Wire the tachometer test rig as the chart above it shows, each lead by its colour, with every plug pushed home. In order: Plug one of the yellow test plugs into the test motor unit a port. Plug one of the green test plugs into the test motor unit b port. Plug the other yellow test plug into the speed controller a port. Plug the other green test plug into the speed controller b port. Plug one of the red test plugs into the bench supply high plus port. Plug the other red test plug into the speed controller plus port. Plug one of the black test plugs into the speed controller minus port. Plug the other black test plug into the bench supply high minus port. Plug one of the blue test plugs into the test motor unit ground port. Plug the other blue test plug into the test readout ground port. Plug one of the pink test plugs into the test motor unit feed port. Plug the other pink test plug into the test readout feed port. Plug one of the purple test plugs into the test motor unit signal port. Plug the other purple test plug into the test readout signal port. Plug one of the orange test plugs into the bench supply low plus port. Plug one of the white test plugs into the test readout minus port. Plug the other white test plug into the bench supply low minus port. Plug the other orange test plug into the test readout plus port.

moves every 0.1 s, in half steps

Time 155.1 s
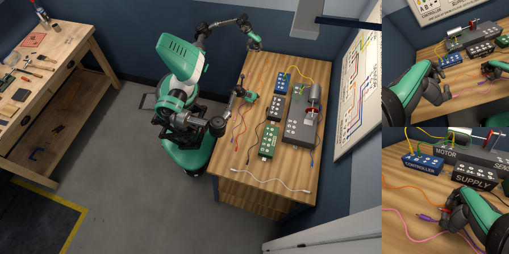C560 R568833500514588545594503465009t517530606i518564608m506543574r490540566l478539559e503775410 L571778552489594468404497526008t517470606i518436608m507457574r490460566l478461560e490773613

R500528500
R500520500
R498514499m500500501
Rt500503500i500497500
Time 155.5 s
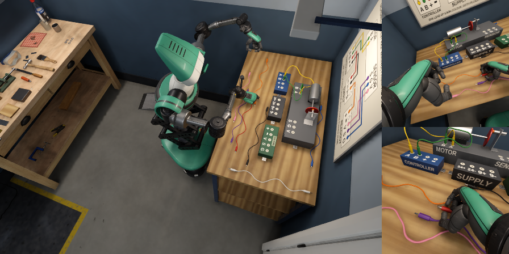C560 R568835500515588544594501465009t517530606i518564608m506543574r490540566l478539559e503777410 L571777552489594468404498526008t517470606i518436608m507457574r490460566l478461560e490773613

R500514500t500505500i500495500
hold
Ri500495500
Ri500495500
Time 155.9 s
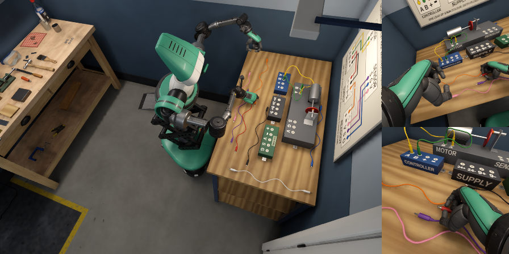C560 R569835500516588544594501465001t517535606i518559608m506543574r490540566l478539559e504777410 L571777552489594468404497526008t517470606i518436608m507457574r490460566l478461560e490773613

Rt500501500i501495500
Rt500502500i501495500
Rt501501499i501497498m500501500
Rt501505497i501494496m500500498r500501498l501500498
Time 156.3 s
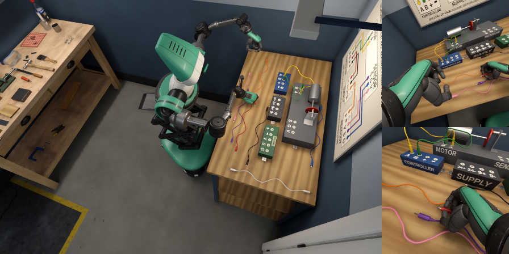C560 R569835500516588544594501465000t518534607i519556609m506543574r490540566l478539559e504777411 L571777552489594468404497526008t517470606i518436608m507457574r490460566l478461560e490773613

Rt501508495i501491494m500500497r500500497
R497512500m500500497l501500497
R496506502t501509496m500500497r500500497
R495498504m500500497r500500497l501500498e500492500
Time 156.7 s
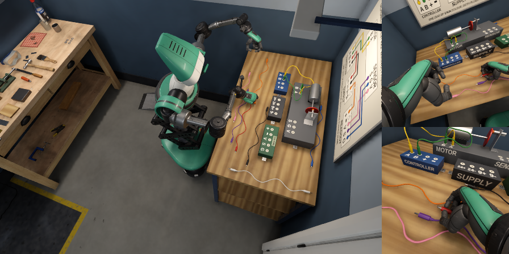C560 R568835500515589544594501465001t518534607i519556608m506543571r490540563l479539556e504777410 L571777552489594468404497526008t517470606i518436608m507457574r490460566l478461560e490773613

R493488510m500500497l501500498
R488482516t501508496i502493496m500500497r500500497l500500498
R485488517t500505497i501495497m500500497l500500498
R487502515t500504498i501496498m500500497r500501498l500501498
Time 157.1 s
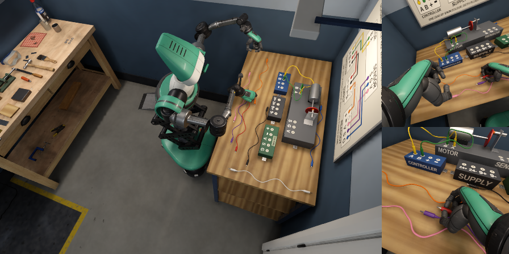C560 R566833503514588545594502465001t518534607i519556608m506543567r490540559l479539554e504775412 L571777552489594468404497526008t517470606i518436608m507457574r490460566l478461560e490773613

R491512509m500501498
R496514502t500503498i500497498
Rt500501499i500499499m500500501
R500502500t500499500i500501500r500499501l500499501
